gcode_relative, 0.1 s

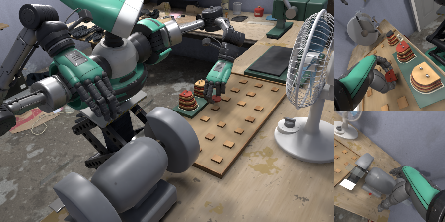R 421 -347 290, -1 0 -100, 100 0 -1, 96, tips 15 -12 123, 21 106 124, 4 106 125, -13 107 122, -28 104 102. L 452 113 61, -1 -2 -100, 0 100 -2, 34, tips 15 -21 124, 24 -70 125, 6 -71 125, -10 -40 61, -21 -40 55. Base. Camera 919 -663 637, -56 61 -57, 78 62 -11

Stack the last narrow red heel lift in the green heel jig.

T2 G91 G1 X-11.3 Y9.7 Z10.0 A0.0 B0.0 C0.0 S19.9
